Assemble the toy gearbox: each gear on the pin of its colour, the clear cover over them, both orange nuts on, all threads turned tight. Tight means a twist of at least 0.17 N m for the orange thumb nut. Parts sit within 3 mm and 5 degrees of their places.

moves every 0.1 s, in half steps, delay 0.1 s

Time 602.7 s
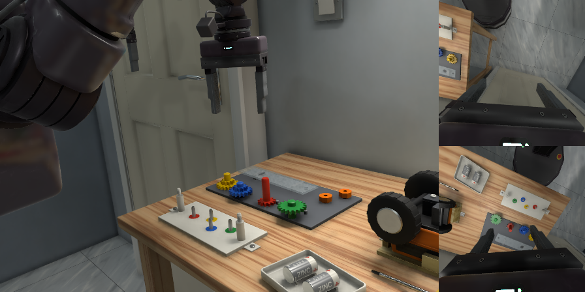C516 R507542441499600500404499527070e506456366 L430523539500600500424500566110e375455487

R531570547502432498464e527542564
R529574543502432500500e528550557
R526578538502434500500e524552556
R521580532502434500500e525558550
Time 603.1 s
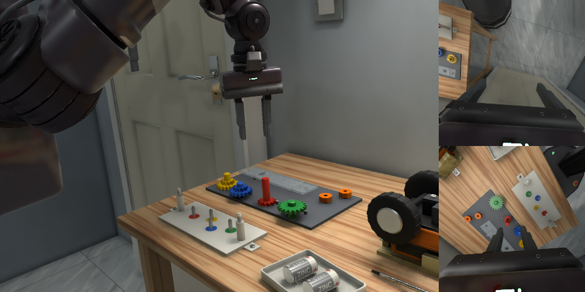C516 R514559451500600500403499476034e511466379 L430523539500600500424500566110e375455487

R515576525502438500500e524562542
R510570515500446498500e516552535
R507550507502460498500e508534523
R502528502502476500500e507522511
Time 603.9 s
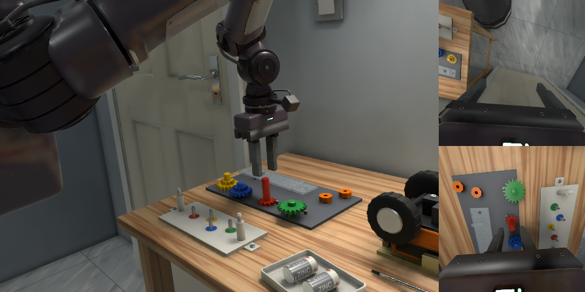C516 R516575456500600500423500436034e516477386 L430523539500600500424500566110e374455487

R500500498
R500510498
R498524498e507524509
R498532498e511536509
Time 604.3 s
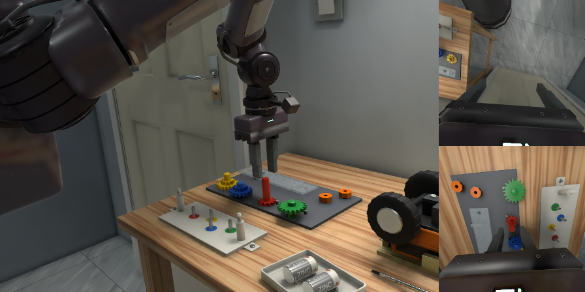C516 R516578456500600500423500436034e516479386 L430523539500600500424500566110e374455487

R498536498e509534509
R498532498
R498524498
R498512498
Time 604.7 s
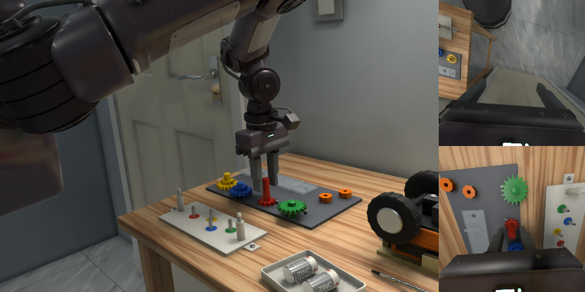C516 R516585456500600500423499436034e518485387 L430523539500600500424500566110e375455487

hold
hold
R500498498500500500476
hold
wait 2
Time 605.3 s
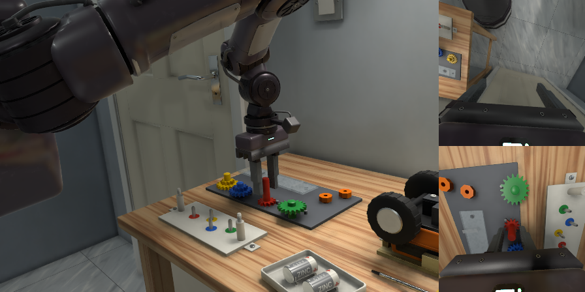C516 R516586456500600500423500436031e518485387 L430523539500600500424500566110e375455487

hold
hold
hold
R500486498502500500494
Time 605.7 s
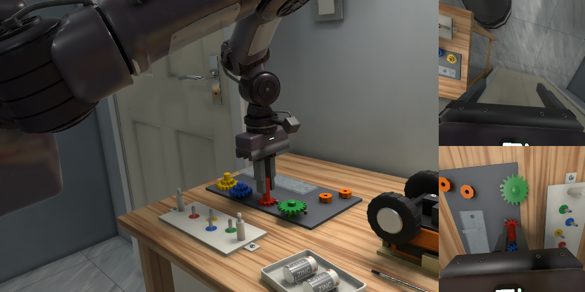C516 R516586456500600500423500436015e518485387 L430523539500600500424500566110e375455487

R494470497502500500504
R469462491
R440464486
R418470482
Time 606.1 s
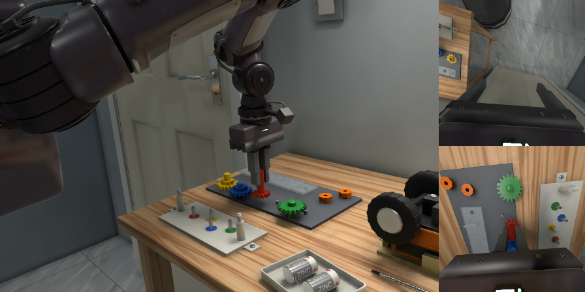C516 R510579454500600501423500436015e518482385 L430523539500600500424500566110e375455487

R406478481498500500500e491484509
R401488480
R403494480
R414504481
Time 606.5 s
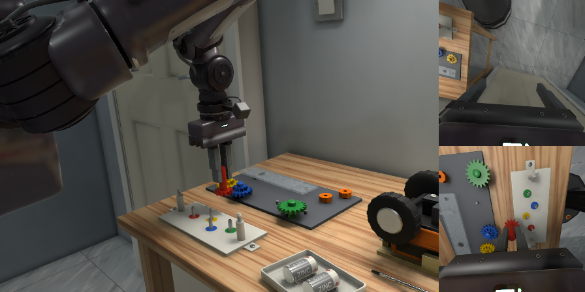C516 R489576450500600500423500437015e516479387 L430523539500600500424500566110e375455487

R430508485
R453512489
R475514492
R492508497
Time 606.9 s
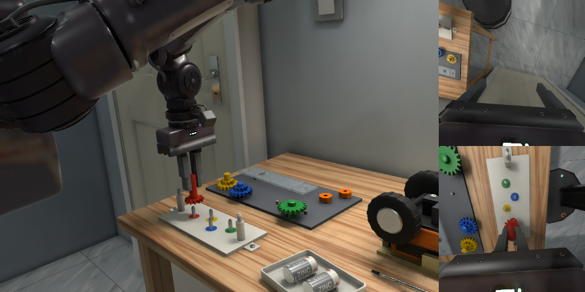C516 R478578448500600500423500437015e515481391 L430523539500600500424500566110e375455487

hold
hold
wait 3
R500498496
hold
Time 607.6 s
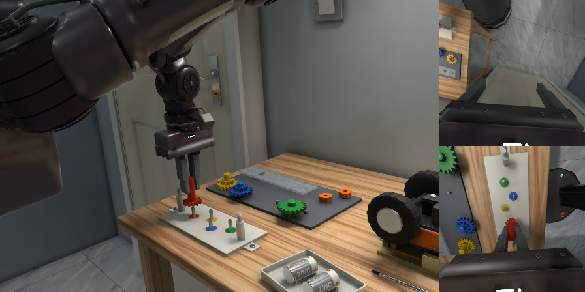C516 R478579448500600500423500436015e515481391 L430523539500600500424500566110e375455487

hold
hold
R500502498
R500506498
R500508498
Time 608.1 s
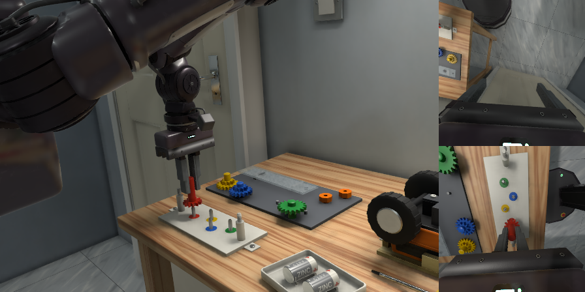C516 R478579448500600500423500436015e515481391 L430523539500600500424500566110e375455487

R500510498
R500510498e497500506
R498510498
R500508496
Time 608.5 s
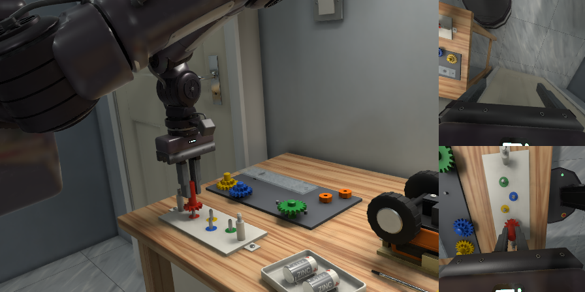C516 R478582448500600500423500436015e515482392 L430523539500600500424500566110e375455487

R500510496
R500510498
R500510498
R500508498
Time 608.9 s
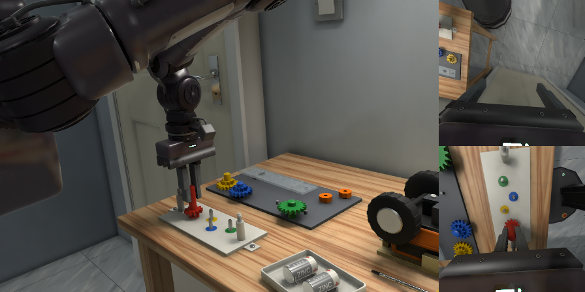C516 R478584448500600500423500436015e515483392 L430523539500600500424500566110e375455487

R500508496
R500508496
hold
hold
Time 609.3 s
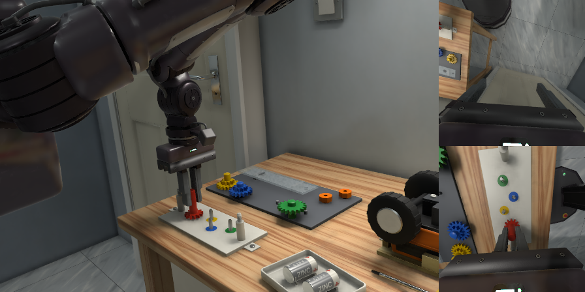C516 R478586448500600500423500436015e515484393 L430523539500600500424500566110e375455487

hold
R500500498500500500519
hold
hold
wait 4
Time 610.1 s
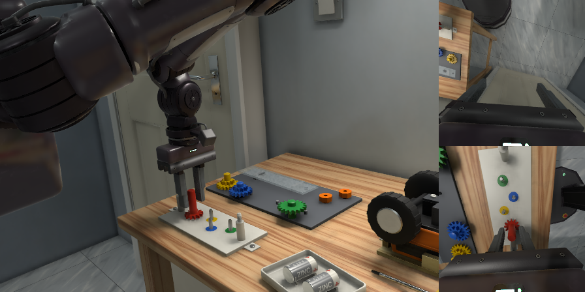C516 R478586448500600500423500436034e515484393 L430523539500600500424500566110e375455487

hold
R500490496
R500478498
R500464500
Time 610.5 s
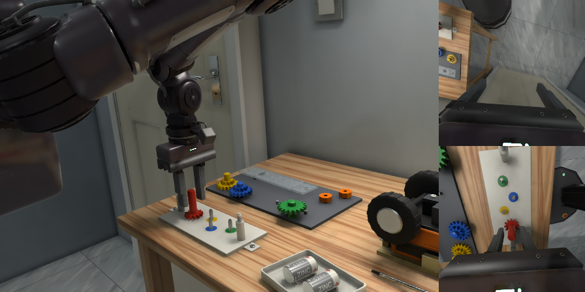C516 R478584448500600500423500437034e515483392 L430523539500600500424500566110e375455487

R500452504
R512456523
R528472555e481486526
R538486579e472494545
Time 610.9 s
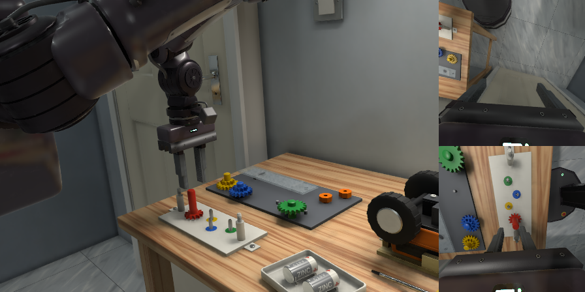C516 R481575454500600500423500436034e513479393 L430523539500600500424500566110e375455487

R543496586e469504553
R543504586e468512558
R543510584e464520562
R540514576e462524560
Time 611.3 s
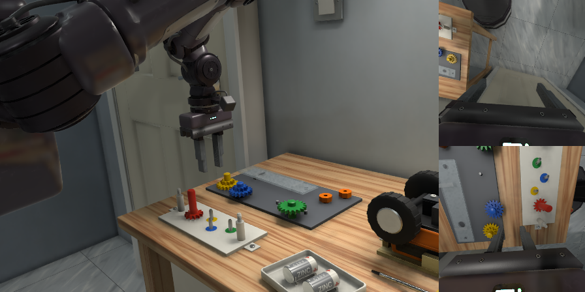C516 R490576474499600499423499436034e506481405 L430523539500600500424500566110e375455487

R533518565e461526554
R525520546
R515518525
R505512508
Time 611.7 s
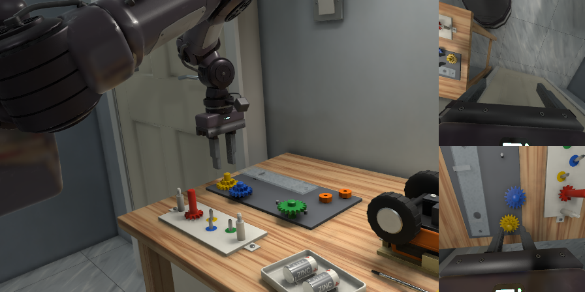C516 R496580485500600499423499436034e500485414 L430523539500600500424500566110e375455487

R502506500
hold
hold
hold
R500506496
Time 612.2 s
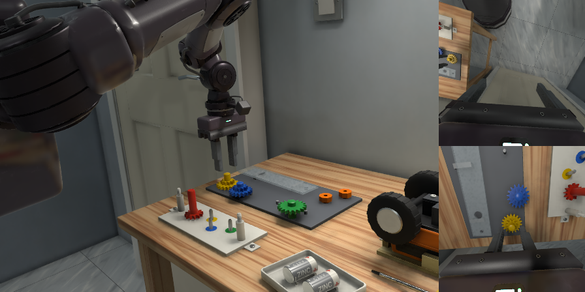C516 R496581486500600500423500436034e500486414 L430523539500600500424500566110e375455487

R500516496
R500522496
R500524498
R500522498
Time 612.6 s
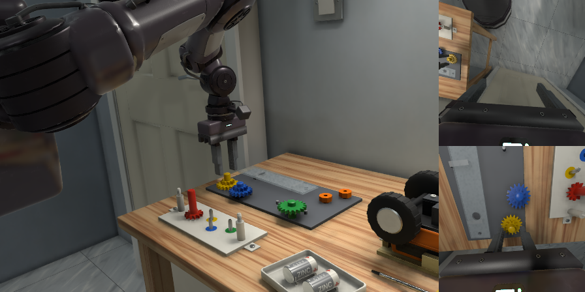C516 R496585486500600500423500436034e500489415 L430523539500600500424500566110e375455487

R500516496
hold
hold
R500498498500500500476
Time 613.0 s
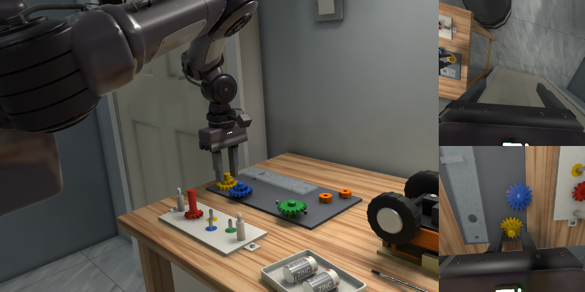C516 R496588486500600500423500436034e500490415 L430523539500600500424500566110e375455487

hold
hold
hold
hold
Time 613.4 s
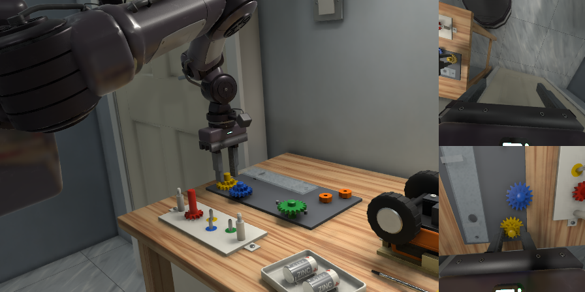C516 R496588486500600500423500436028e500490415 L430523539500600500424500566110e375455487

hold
hold
hold
R500496496502500500494
R500482496502500500504
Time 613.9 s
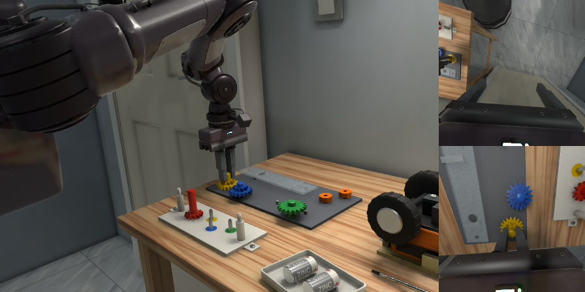C516 R496588486500600500423500436015e500490415 L430523539500600500424500566110e375455487

R500464496500500500500
R499438490
R496416478500498500500
R492408459500496500500e510442463
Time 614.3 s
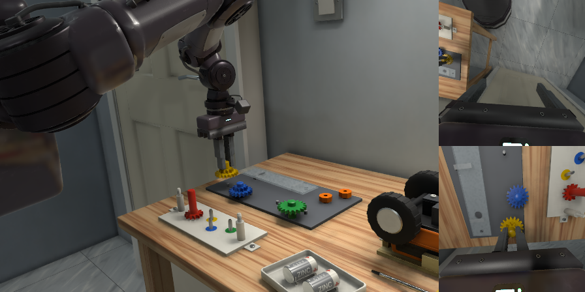C516 R496575484500600500423500436015e501483411 L430523539500600500424500566110e375455487

R488414439e517442448
R484434419498498500500
R480458404498496500500e531462427
R477484396e530468423
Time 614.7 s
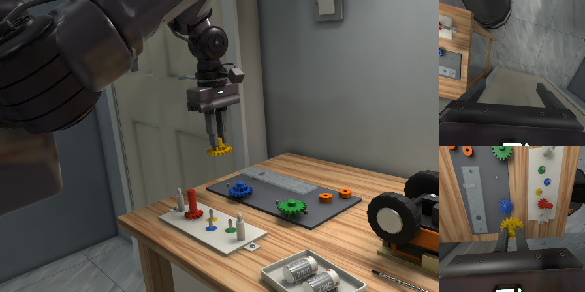C516 R492561468501600500425501434015e507471396 L430523539500600500424500566110e375455487

R477510396500498502500e533488426
R480540404498498502500e534512442
R482562417498498502500
R486574443500496500500
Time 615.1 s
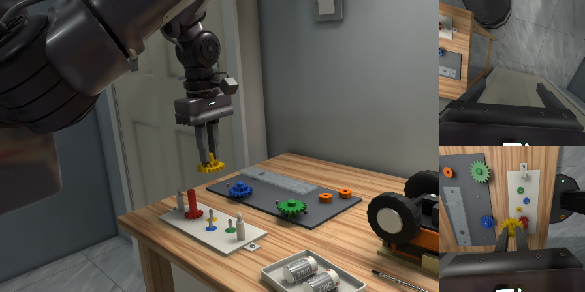C516 R488568447500600500426500433015e514472382 L430523539500600500424500566110e375455487

R492574465
R496554482
R497532492
R498514496
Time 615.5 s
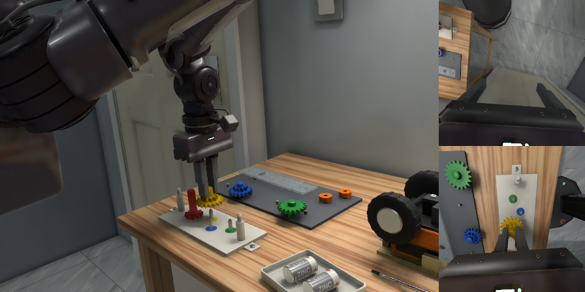C516 R487581442500600500427500432015e517479383 L430523539500600500424500566110e375455487

hold
hold
R500500500
R500502502
R500504502
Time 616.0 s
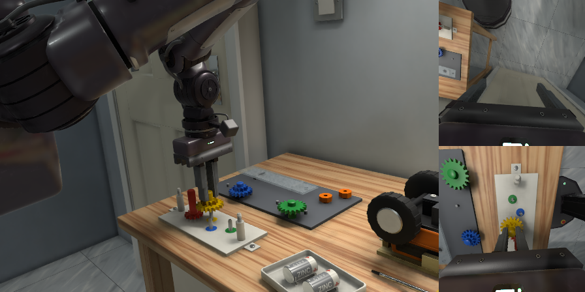C516 R487581443500600500427500432015e517479383 L430523539500600500424500566110e375455487

R500506500
R500508498
R500510498
R500510498
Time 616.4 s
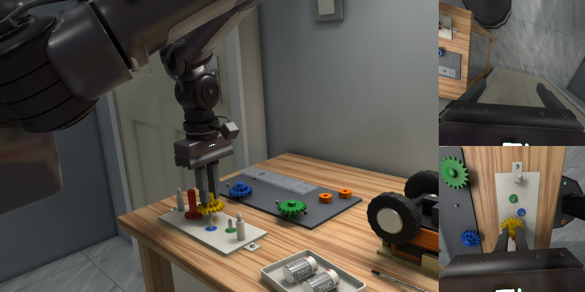C516 R487583443500600500427500432015e518480384 L430523539500600500424500566110e375455487

R500510500
R500510500
R500510498
R500510498
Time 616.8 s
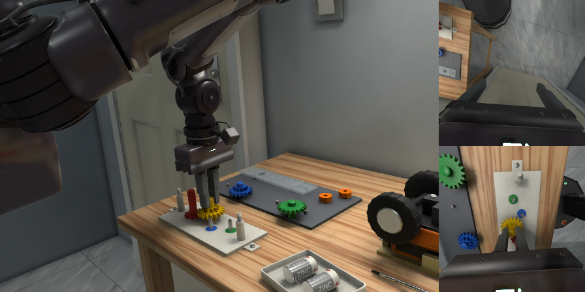C516 R487586443500600500427500432015e518482385 L430523539500600500424500566110e375455487

R500508498
R500508500
R500508500
hold
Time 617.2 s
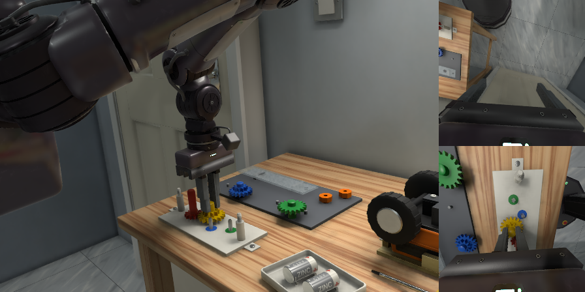C516 R487588443500600500427500432015e518483385 L430523539500600500424500566110e375455487

hold
R500500498500500500519
hold
hold
hold
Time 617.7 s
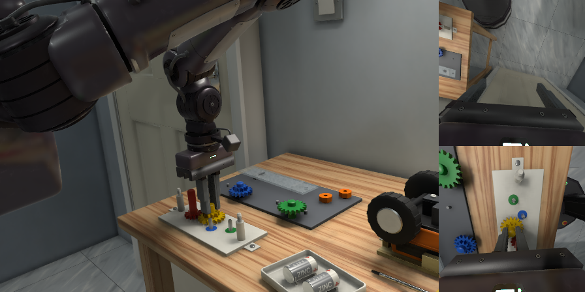C516 R487588443500600500427500432022e518483386 L430523539500600500424500566110e375455487

hold
R498500498
R498498498
R498488498
R500474498
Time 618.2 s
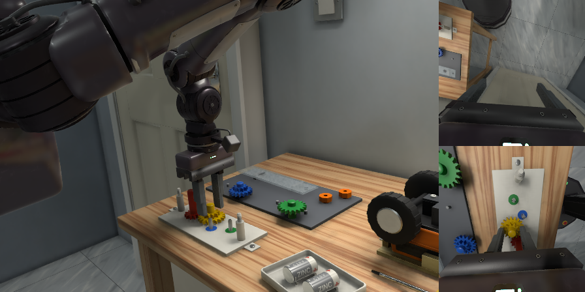C516 R487588443500600500427500432034e518483385 L430523539500600500424500566110e375455487

R512464517
R529462543500502500500
R541470566500506500500
R550482579500506500500
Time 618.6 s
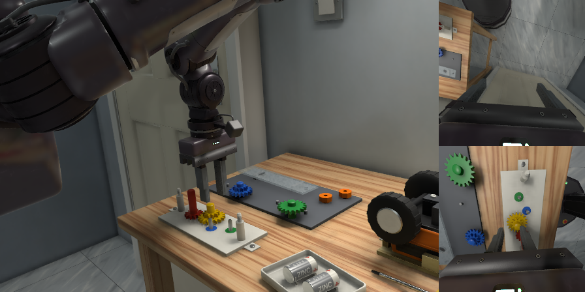C516 R491581450500600500426500433034e516480388 L430523539500600500424500566110e375455487

R550492577500506500500e473502555
R543500568
R531504549502504498500
R517510526
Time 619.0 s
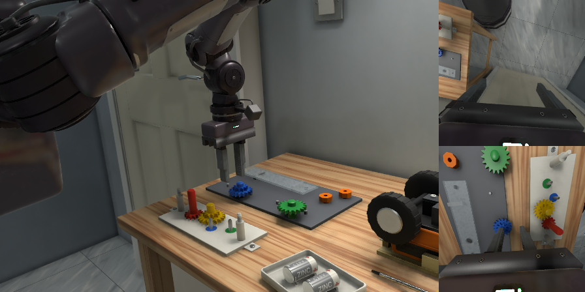C516 R501580466500600500424499436034e511481398 L430523539500600500424500566110e374455487

R507510509
hold
hold
R502508498
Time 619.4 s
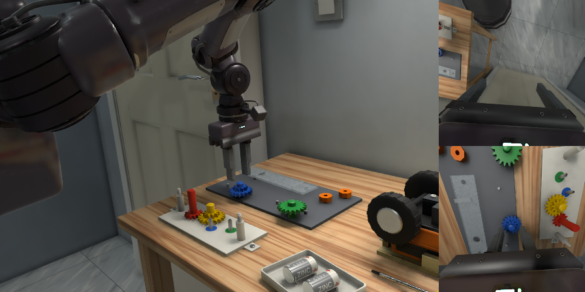C516 R503581469500600500423500436034e511482400 L430523539500600500424500566110e374455487

R502520498
R502524498
R500518498
R500510498
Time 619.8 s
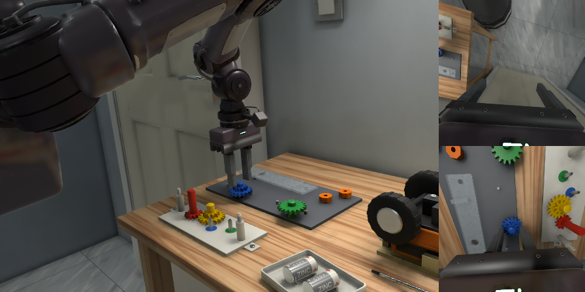C516 R503585469500600500423500436034e511485400 L430523539500600500424500566110e374455487

hold
hold
R500498496500500500476
hold
